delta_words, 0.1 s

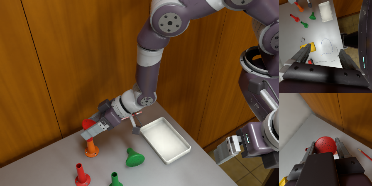R -165 746 597, -80 58 -14, 4 29 96, 64. L 208 498 333, -16 94 31, 98 11 15, 94. Camera 872, 0 70 71, 100 0 0

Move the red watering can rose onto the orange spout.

R left 2 up 2 near 1 tipright 1 close 10 L left 4 tipaway 0
